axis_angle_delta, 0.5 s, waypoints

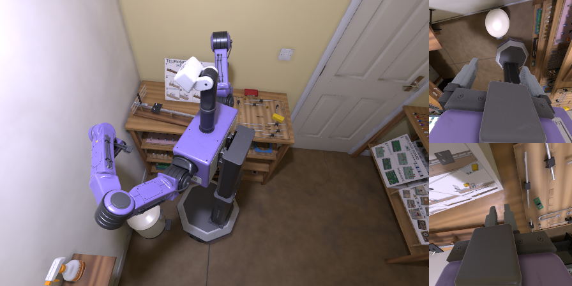R 215 -575 150, 1 1 -100, -98 -20 -1, 18. L 379 250 323, 0 0 -100, 0 -100 0, 94. Base. Camera -184 538 1233, 19 -52 -83, -91 -41 6

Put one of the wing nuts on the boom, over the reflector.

right position: -17.7 -9.8 -6.6; rotation: -0.61 0.79 -0.03 0.6
left position: 0.1 0.1 0.0
base: 0.0 0.0 0.0
